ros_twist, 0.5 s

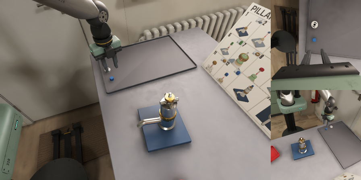R 545 227 102, 0 0 -100, 98 22 0, 34. Base. Camera 527 -292 530, 13 63 -76, 95 -31 -9

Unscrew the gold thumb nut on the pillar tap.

twist: {linear: {x: 0.082, y: -0.184, z: 0.114}, angular: {x: 0.00, y: 0.01, z: -0.88}}
gripper: {position: 0.034}
cmd_vel: {linear: {x: 0.000, y: 0.000}, angular: {z: 0.000}}
